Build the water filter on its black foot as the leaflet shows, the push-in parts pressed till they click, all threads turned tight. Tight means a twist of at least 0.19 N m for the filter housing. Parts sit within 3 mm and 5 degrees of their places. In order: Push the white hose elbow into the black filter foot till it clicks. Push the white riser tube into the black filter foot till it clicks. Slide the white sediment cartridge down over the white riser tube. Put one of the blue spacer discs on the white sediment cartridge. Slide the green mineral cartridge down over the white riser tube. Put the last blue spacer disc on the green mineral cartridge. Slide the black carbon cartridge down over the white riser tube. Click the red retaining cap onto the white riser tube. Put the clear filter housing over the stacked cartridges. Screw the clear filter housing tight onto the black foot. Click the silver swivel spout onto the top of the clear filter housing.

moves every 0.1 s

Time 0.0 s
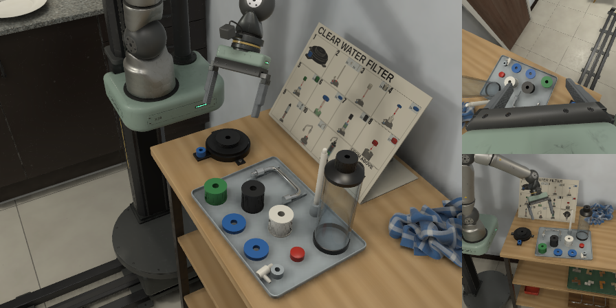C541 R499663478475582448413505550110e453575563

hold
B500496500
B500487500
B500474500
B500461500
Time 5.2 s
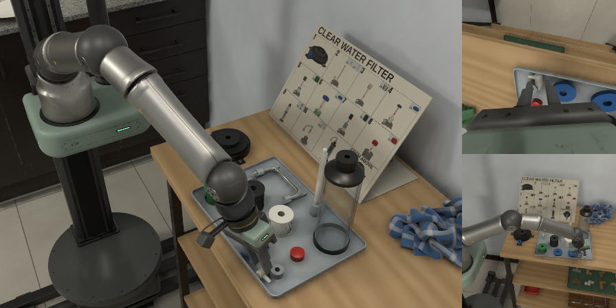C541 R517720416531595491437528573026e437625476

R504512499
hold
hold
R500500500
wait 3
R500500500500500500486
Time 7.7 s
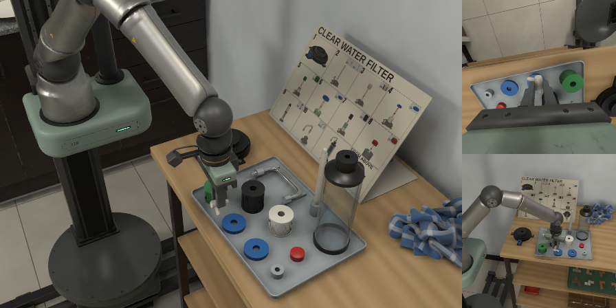C541 R492705452502600499463502593016e432597501

R478500548496513501500
R481502548494513498500
R485505547491513495500
R488508545490512493500
R491513541491512491500
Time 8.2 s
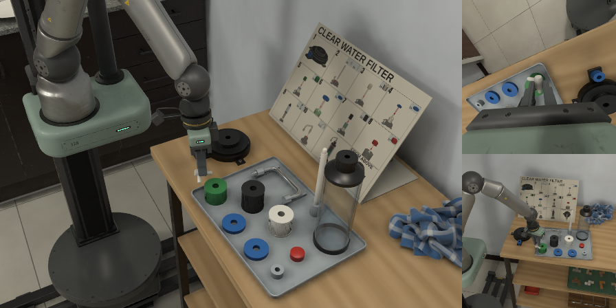C541 R482707479507599484487516598016e425584522

R494518535491511491500
R497522528493508493500
R498526522495506495500
R499524513497504497500
R500519506499501498500
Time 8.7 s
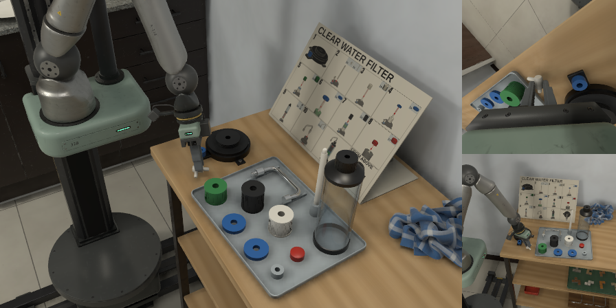C541 R480719493516595471504528596016e434586538

R500512502
R499506500
R500500501
R500502499
hold
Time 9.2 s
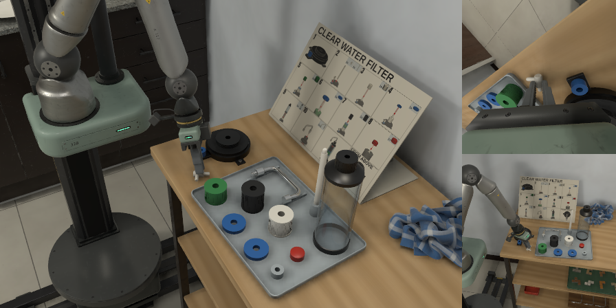C541 R480721493517594471504529596013e436587538

R500501500500500500500
hold
hold
R500501500500500500518
hold
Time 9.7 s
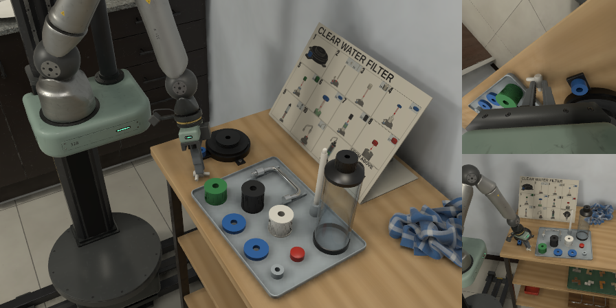C541 R480721493517594471504529596014e436587539

hold
hold
hold
hold
R496494499
R493489499501500501500
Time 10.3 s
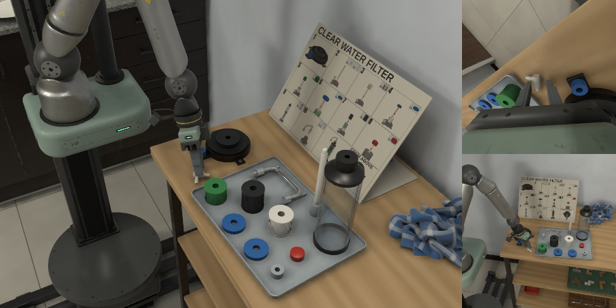C541 R480721493517594471504529596031e435587539

R492490499505500503500
R493494500508500505503
R493496500512500507500
R493496501515500507500
R493494500516501503500
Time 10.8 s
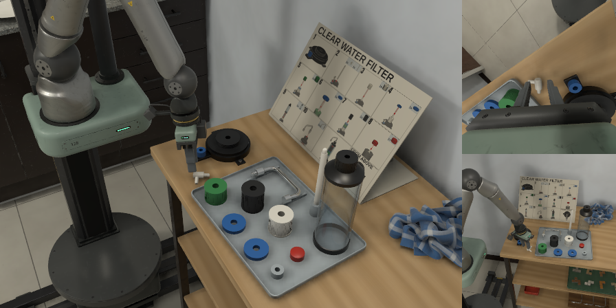C541 R476717493507599488502512599034e426584524

R493493500515501497503
R496493498510501489500
R498494497504501484500
R499495497500501482500
R500496496498500482503
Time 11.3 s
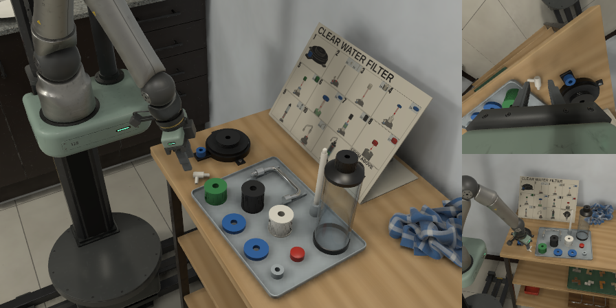C541 R474714492527596502504497600037e412582513

R500496496498500484500
R499497497498500487500
R499497496498500489500
R498497495499499492500
R498498496499499496500
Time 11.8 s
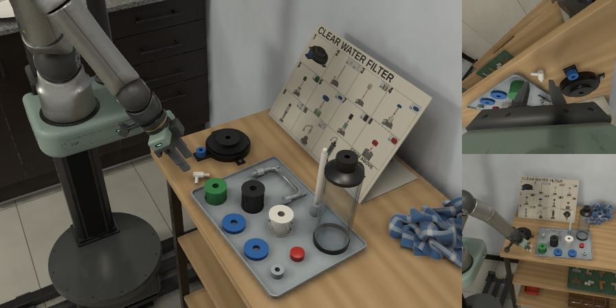C541 R473712490549587499503500600040e394586499

R500501498
R501502500
hold
hold
R505509500
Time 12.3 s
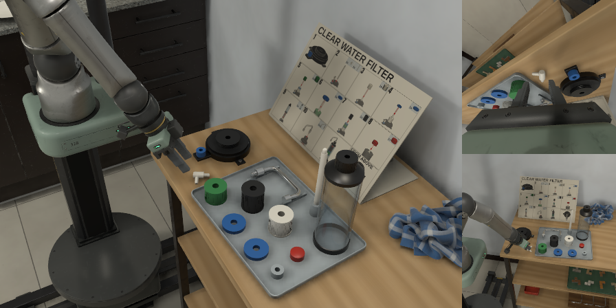C541 R473712489550587499502500600040e393586498

R511517499
R514522499501501500500e517519474
R513523500e516521474
R510518499e514516482
R507511500e509510490
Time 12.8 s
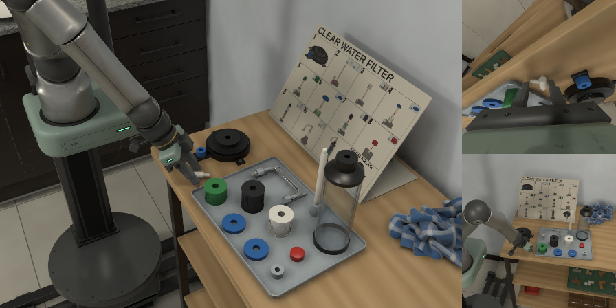C541 R480723489550587499503499600040e402595486

R503505500e504505496
Re501501499
hold
hold
R499500500500500500480
